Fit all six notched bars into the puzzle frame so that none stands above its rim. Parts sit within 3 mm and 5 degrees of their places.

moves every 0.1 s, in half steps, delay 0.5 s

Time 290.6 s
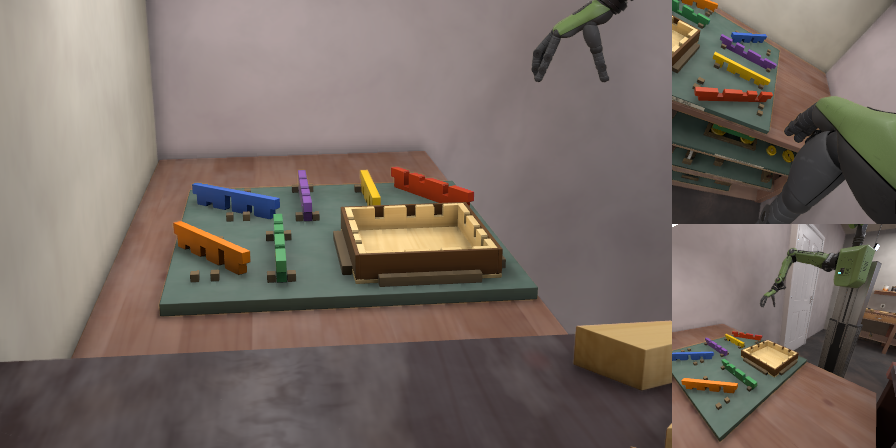C518 R617567669500600500402500521096t515488623i521606624m504606625r487607622e684460670

hold
Rm500498500
Ri498500500m500481499r500489501
Ri496500500m500456485r500458494
Ri495500500m502446462r502437467
Rm502461457r503451448
Ri498500500m502484471r502480459
Rr501497481
Rm500499494r500499493
Rm500500495r500500495
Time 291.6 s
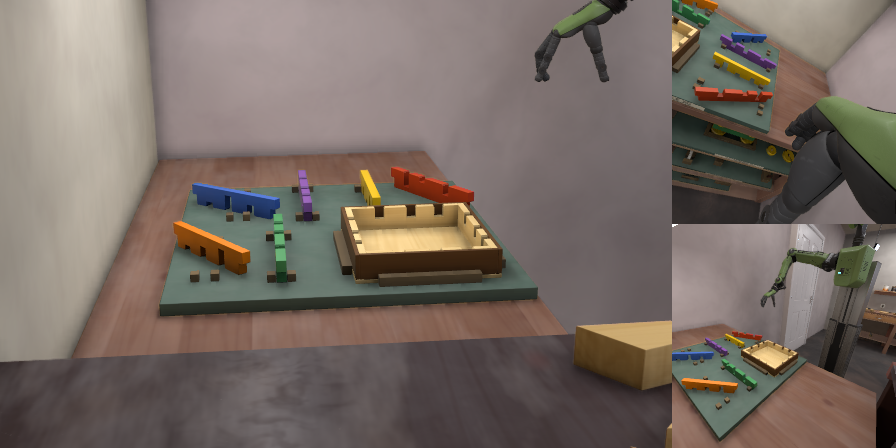C518 R617567669500600500402500521085t515488623i518605624m504570616r487575619e684460670

B502500504
B506500514
B512500528
R494500498 B518501542
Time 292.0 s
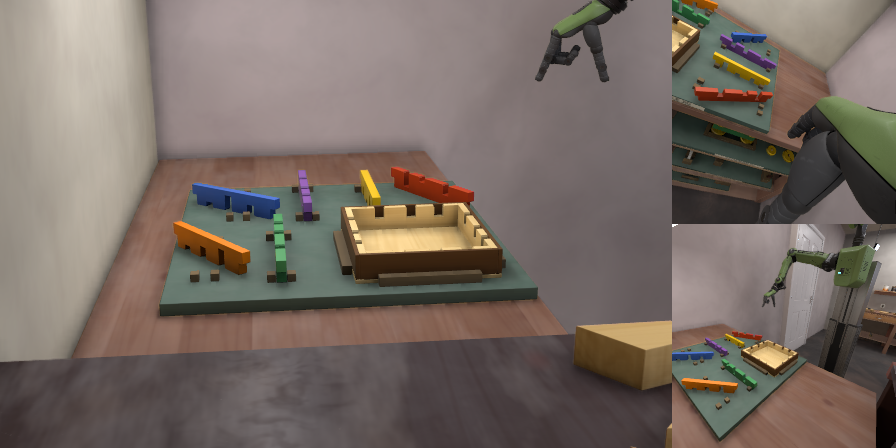C518 R617567669500600500402500521072t515488623i515605624m506544579r490539571e684460670

B523501554
R492502497 B527502562
R496500498 B529502568
B530502571
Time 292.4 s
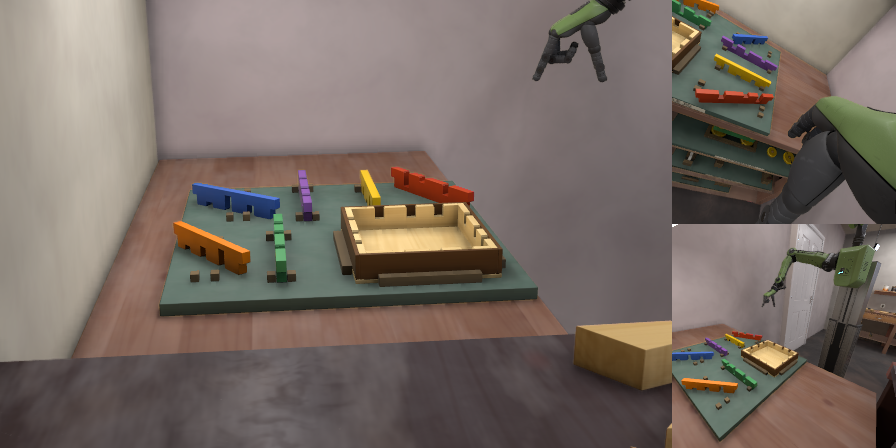C518 R615567668500600500402500520072t515488623i515606624m506544574r490540567e681460670

B531502572
B531502570
B528502565
B525502557
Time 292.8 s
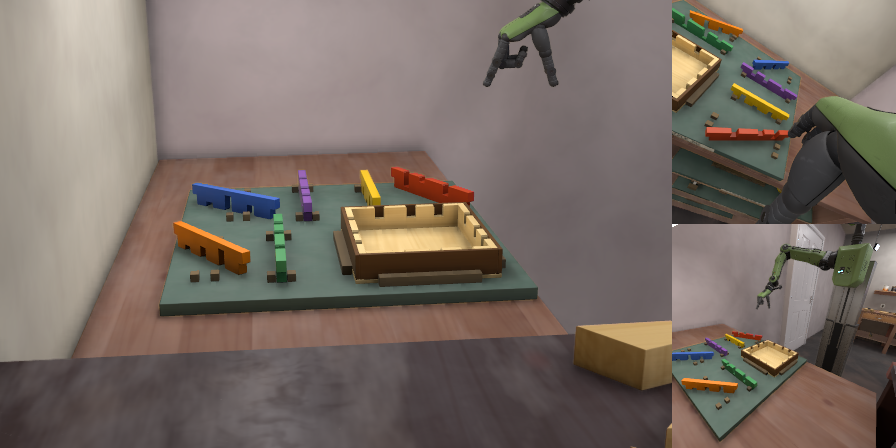C518 R586567654500600500400500504072t515488623i515606624m506544574r490540566e651460666

B521501547
B516501535
B509501522
B503501510
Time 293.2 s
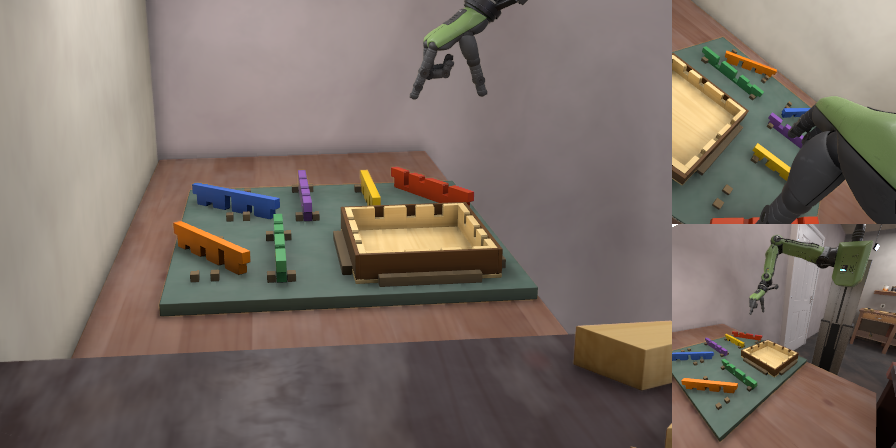C518 R547567623500600500402500480072t515488623i515606624m506544574r490540566e603460648

R506500504
hold
hold
hold
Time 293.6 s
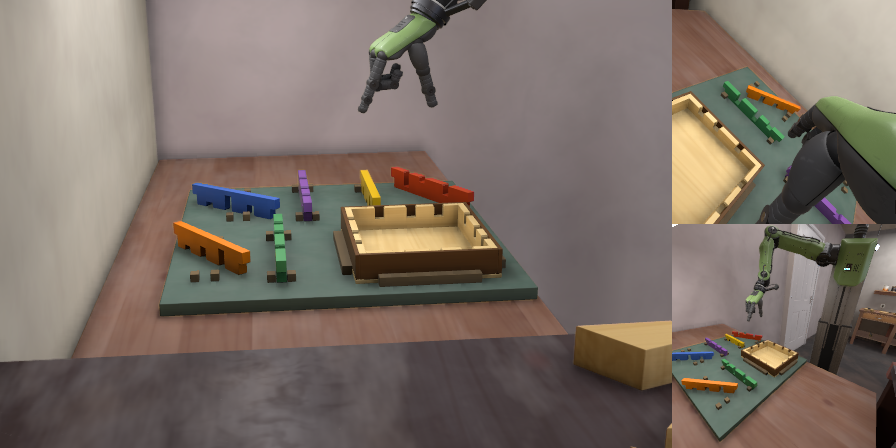C518 R529567602500600500406500467072t515488623i515606624m506544574r490540566e584459637

hold
hold
hold
R504502506498506502500t500504501i500496501 B500500500
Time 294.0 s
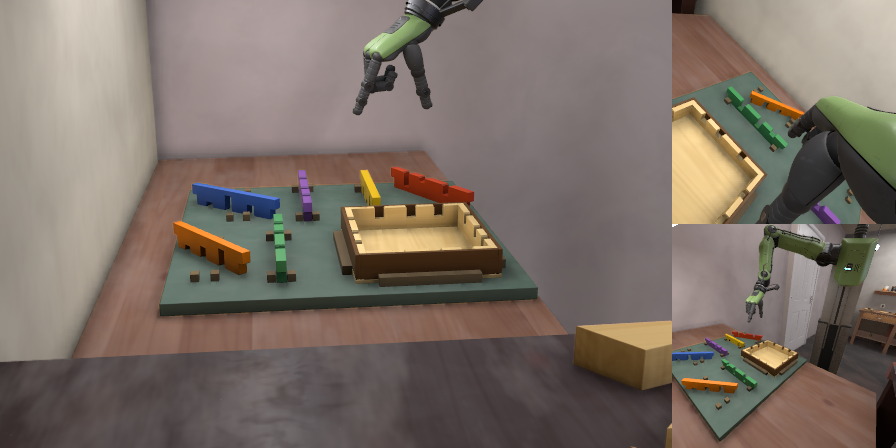C518 R529567602500600500406500466072t515488623i515606624m506544574r490540566e585460637

R505504512496514502500t500512502i500489502
R506508523492524505500t500512501i500487501
R509512533489534507500t500512500i500487500
R515516541485544509500t500510500i500489500
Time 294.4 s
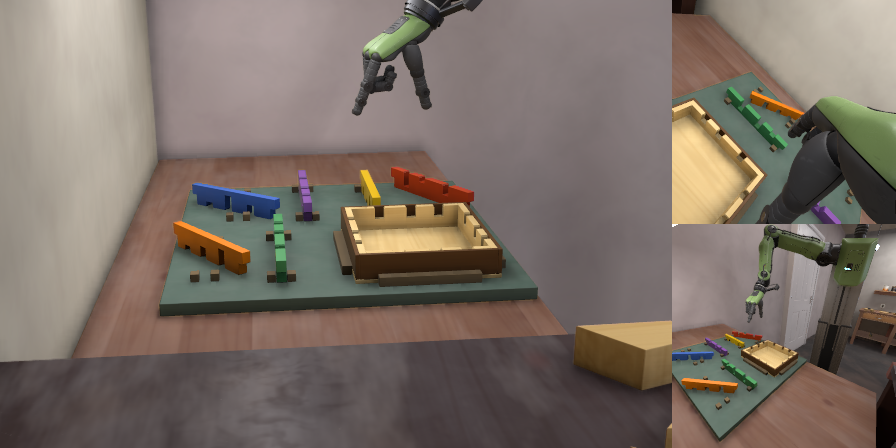C518 R529567601500600500406500466072t515488623i515606624m506544574r490540566e585460637

R518516546483550509500t500511500i500488500
R520518546485552511500t500512500i500488500
R520518546485552511500t500510500i500488500
R519520544485552511500t500509500i500495500
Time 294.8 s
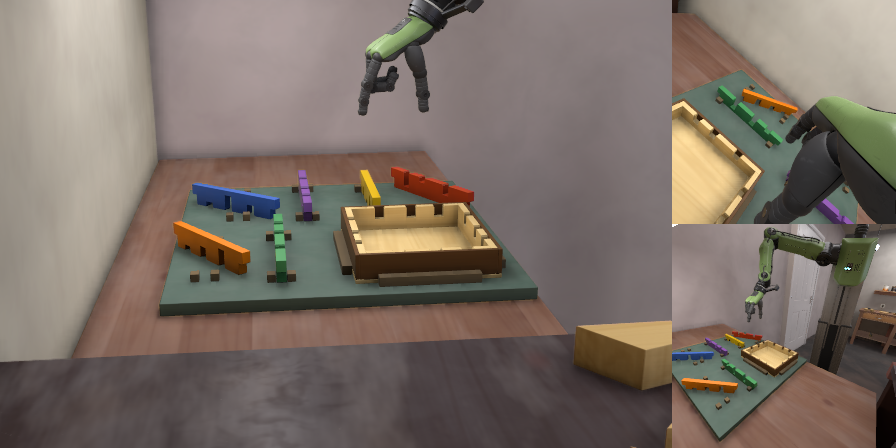C518 R529568604498600497403497476056t515498625i515594626m506544574r490540566e588463641

R517520543485552511500t500508500i500495500
R517520541485552509500t500502499i500494499r500501499
R517520539487552509500t500501500i500497500
R517522537487552509500t500503499i500497499
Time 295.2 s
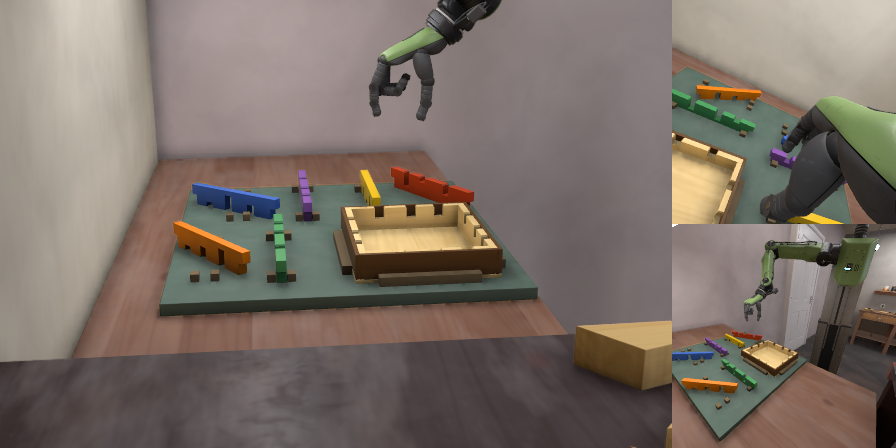C518 R533572613488598488401489513034t515512625i515579625m506544574r490540566e601474650

R517524537487552509500t501511498i501492498m500500498r500500498
R515524537487554509500t500502500i500499500m501500500r500500501
R513526533487554507500t500504500i500496500m500500499r500500499
R512526531489554507500t499496501i499505501m500500501r500500501
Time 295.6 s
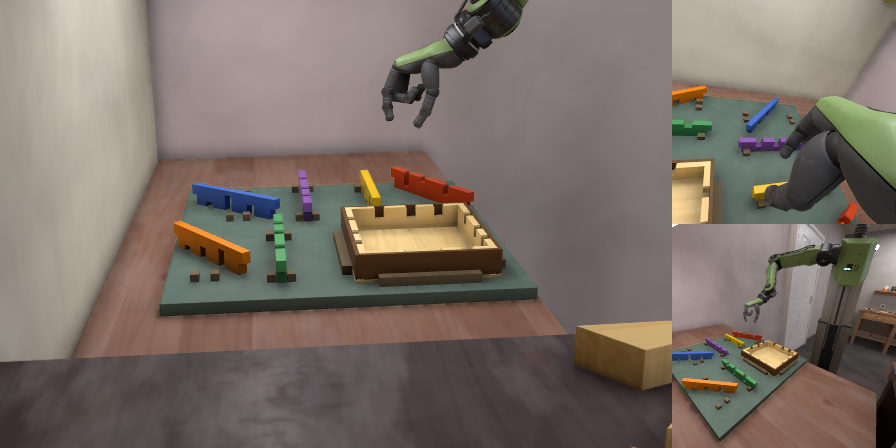C518 R536577624473595484418486556020t515521624i516569625m506544574r490540566e619493654

R512524531489554507500
R514522529489554507500
R514522527492554505500
R512524525492554505500
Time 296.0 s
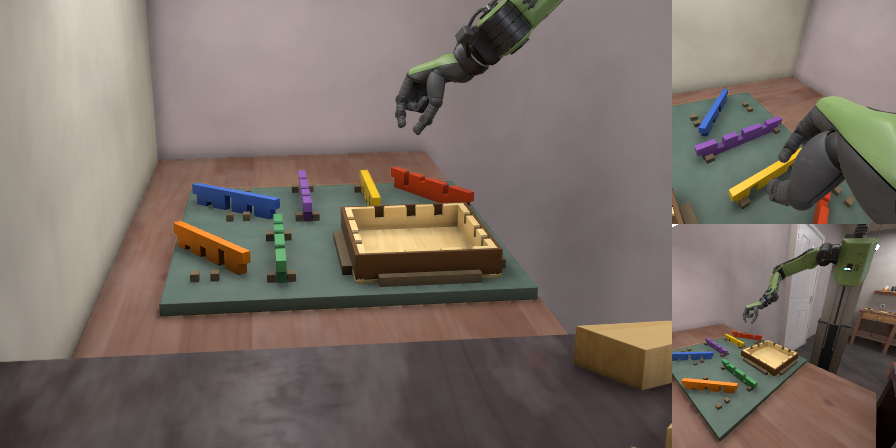C518 R539581631462592487444488582012t516528623i516565624m506543573r490541565e626505652

R512524523492554505500
R512524521494554505500
R513524519494554504500
R513526517496554504500
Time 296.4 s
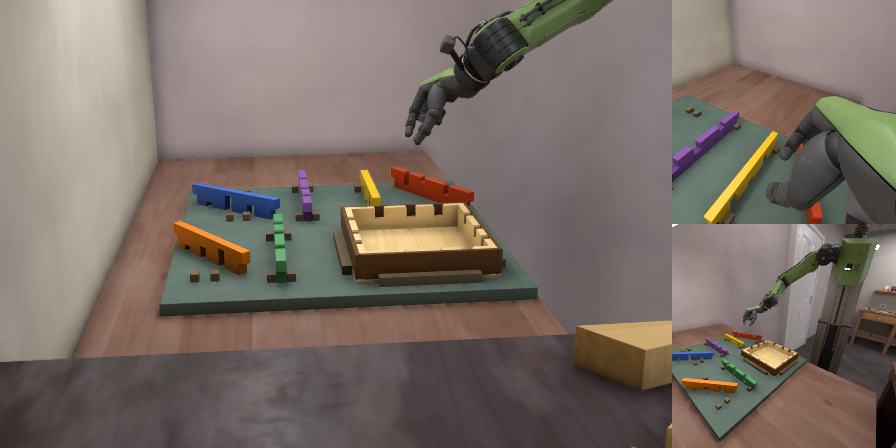C518 R542588639453588498487495599018t515524624i515570625m506543574r490541566e631522643

R513528517496556506500
R515528515498556506500
R515528511498554504500
R513526507500548502500
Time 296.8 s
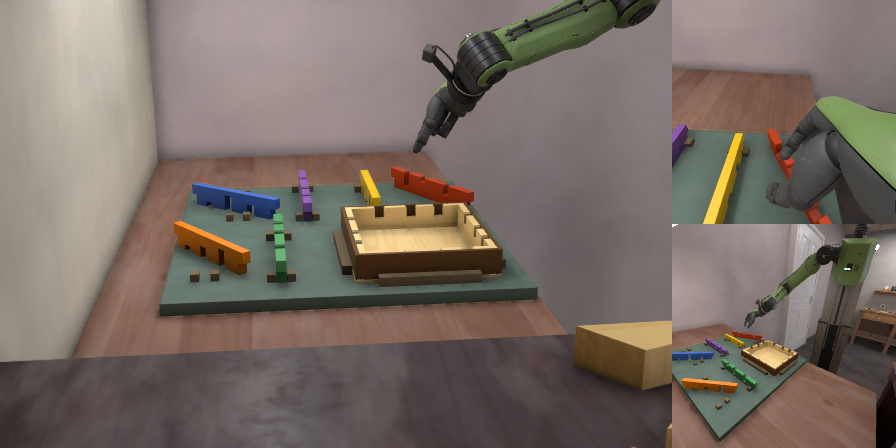C518 R545593644452587513528502596018t515524624i515570625m506543574r490541566e628532634

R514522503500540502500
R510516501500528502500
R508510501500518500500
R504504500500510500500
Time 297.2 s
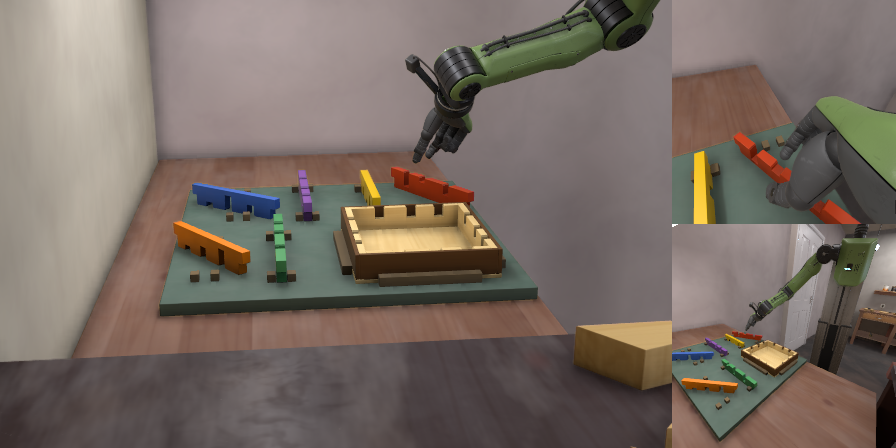C518 R548599648456586528561506579018t515524624i515570625m506543574r490541566e622538626

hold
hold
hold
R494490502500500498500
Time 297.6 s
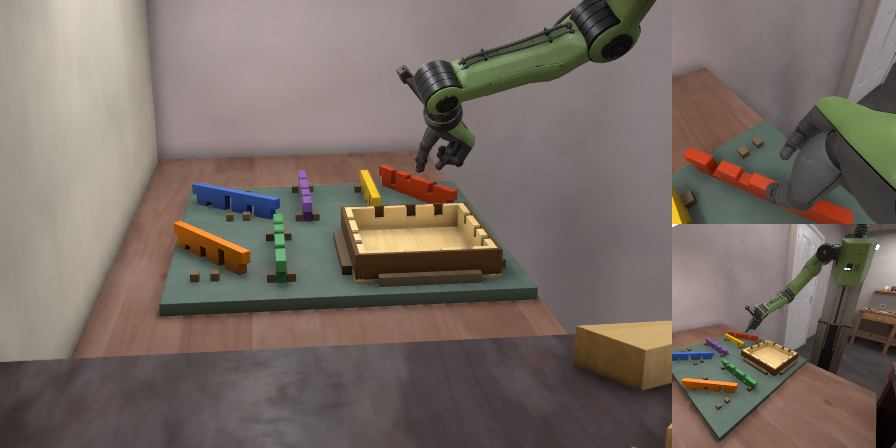C518 R551604649466585540583507556018t515524624i515570625m506543574r490541566e615541619

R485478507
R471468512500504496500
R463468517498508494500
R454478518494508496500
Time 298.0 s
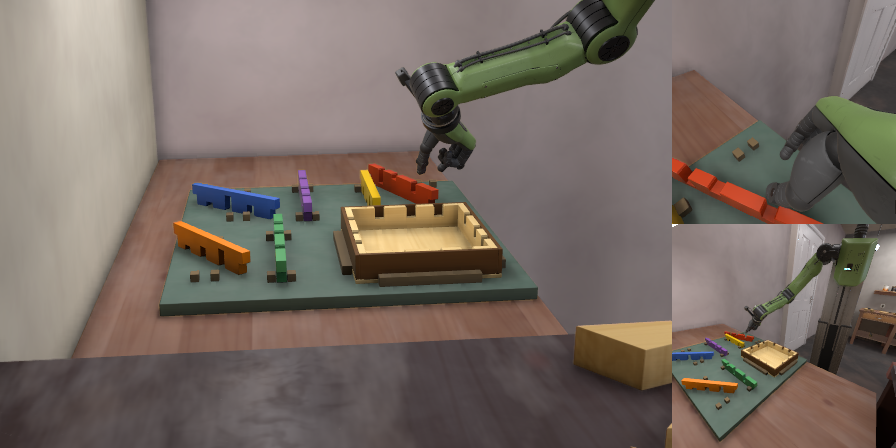C518 R551605649467585541584507553018t515524624i515570625m506543574r490541566e614541618

R456492521492508497500
R467510515492508499500
R479524508492506501500
R492530503492502501500
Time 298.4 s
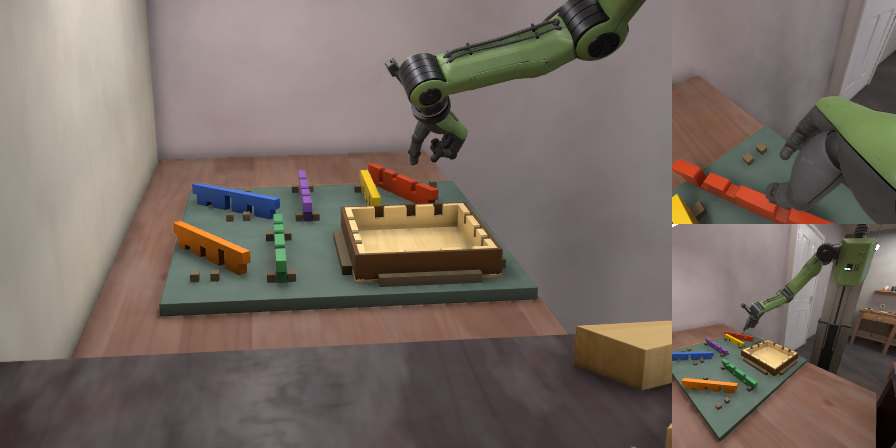C518 R546599652471586542586504551018t515524624i515570625m506543574r490541566e607539618

R498526498
R500516496498500502500
hold
hold
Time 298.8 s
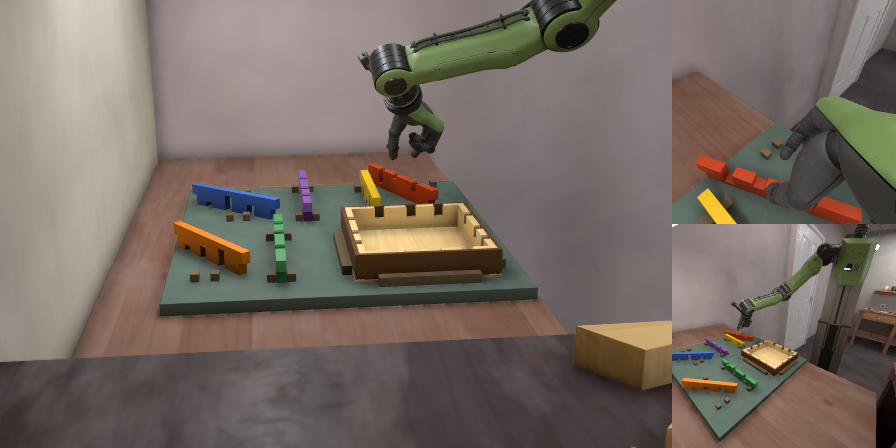C518 R538601655474589538589506545018t515524624i515570625m506543574r490541566e596535613

hold
R500506502
R500514502498500500500
R500524500496500502500
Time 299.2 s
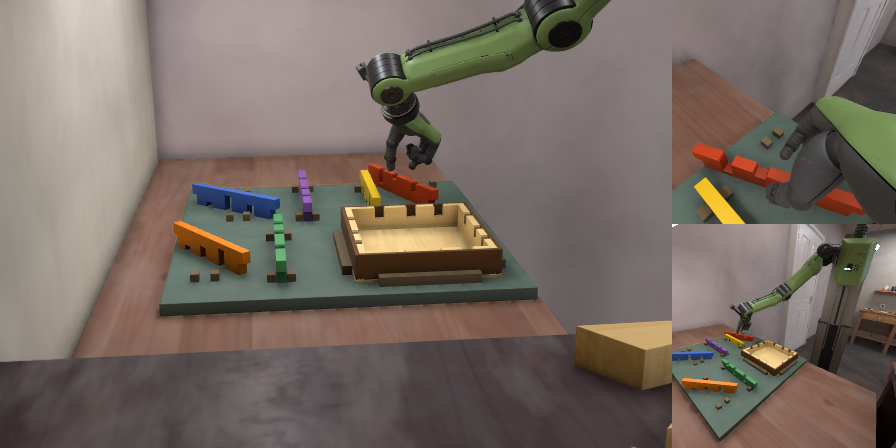C518 R538605655474589536589508545018t515524624i515570625m506543574r490541566e595535612

R500532500494500502500
R500528500
R500518500496498502500
hold
R500502498
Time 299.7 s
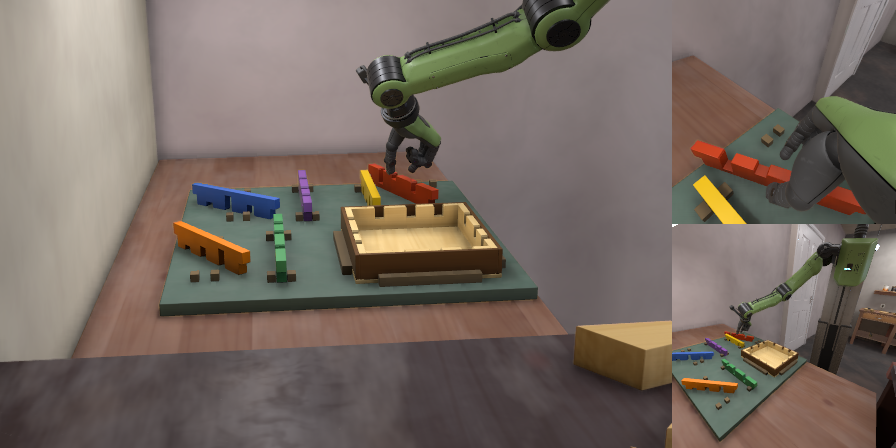C518 R538607655473590535589509545018t515524624i515570625m506543574r490541566e594535611

hold
hold
Rt507507500i503496500
Rt505505501i503492498
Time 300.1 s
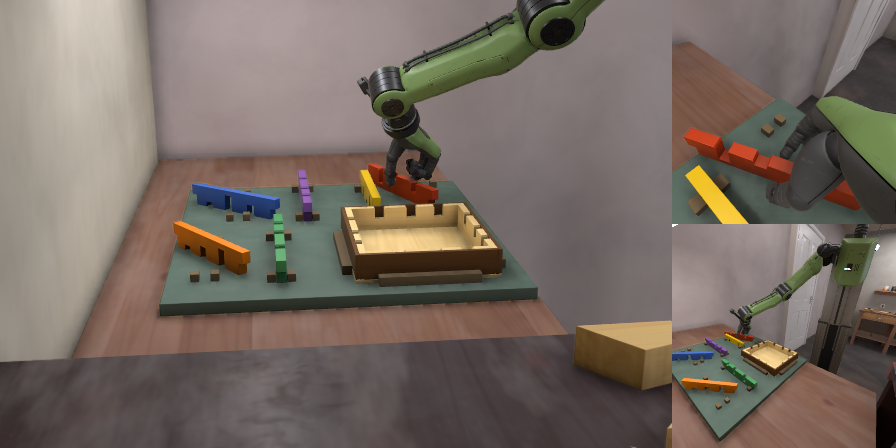C518 R538612655472591532588511545018t515524624i515570625m506543574r490541566e591534609

Rt504506501i503492498
Rt501508500i502492498
Rt501509499i502492497
Rt501509499i501492497
Rt501511498i501492497
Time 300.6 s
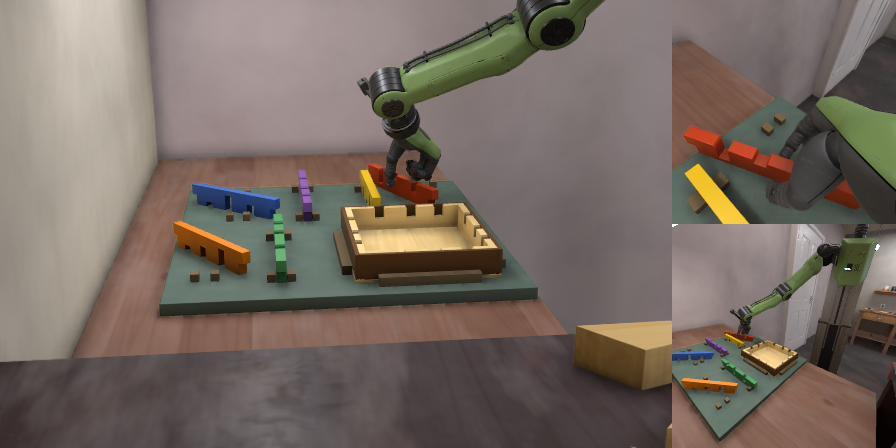C518 R538612655472591532588512545014t519527624i517568625m506543574r490541566e591534609

Rt501512497
Rt502515496
Ri500492497
Rt502515496
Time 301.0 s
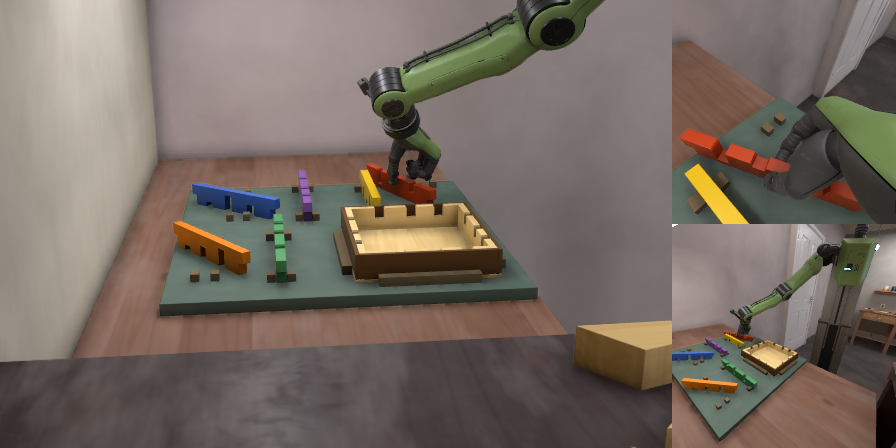C518 R538612655472591532588512545003t521533625i520560623m506543574r490541566e591534609

Rt502515496i500491497
R500496500
R500488500502502498500
R500476500502502496500
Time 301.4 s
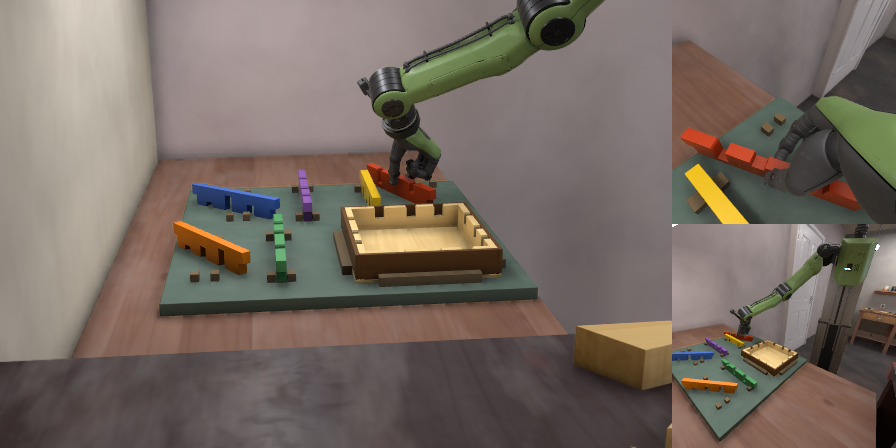C518 R538612655472591532588512545001t522536625i521560623m506543574r490541566e591534609

R498460498504502494500
R500446498506502495500
R500440500508502497500
R500442500510502499500
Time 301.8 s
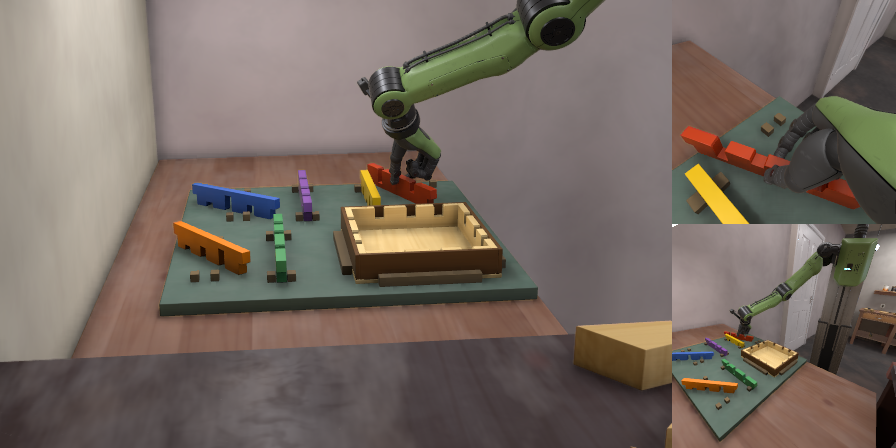C518 R538612655472591532588511545000t523537626i523562624m506543574r490541566e591534609

R502454498
R502468498506500500500
R502484500
hold
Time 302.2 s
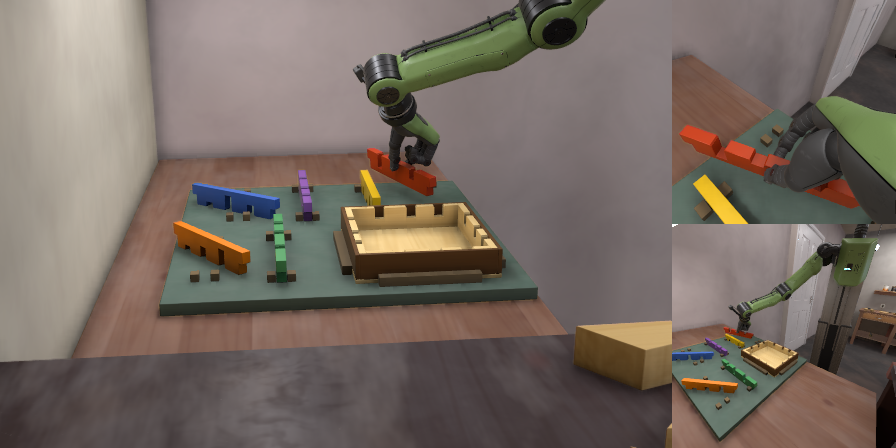C518 R538602655476590536590506544000t523538626i523562624m506543574r490541566e594534612

hold
B500500501
B500500509
B500500523
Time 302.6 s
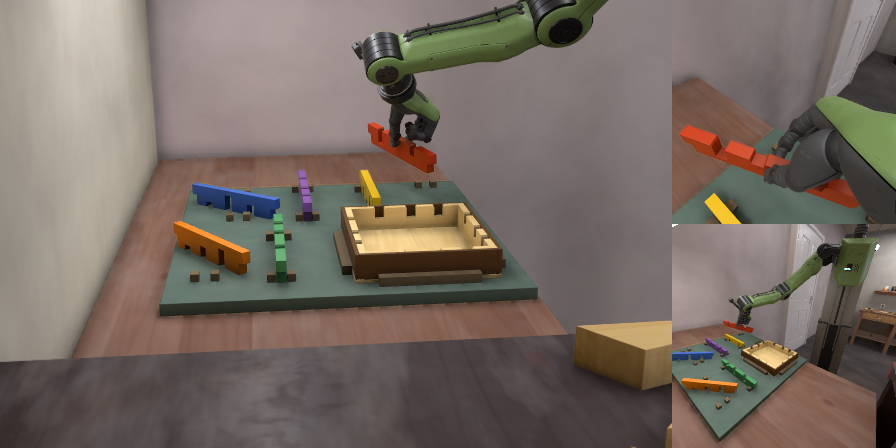C518 R538594655476588541590504544000t523538626i523562624m506543574r490541566e596534615

R498498496 B500500539
B500500553
R498498494 B500500562
B500500567
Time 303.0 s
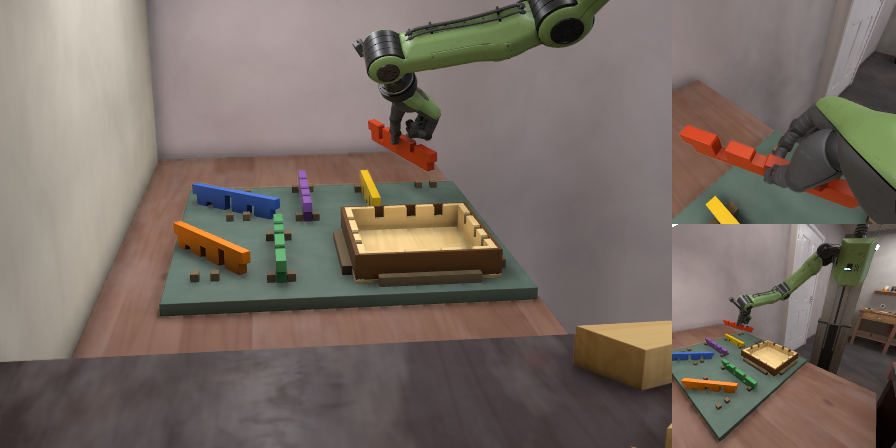C518 R538593655476588541590504544000t523538626i523562624m506543574r490541566e596534615

B500500568
B500500565
B500500557
B500500545
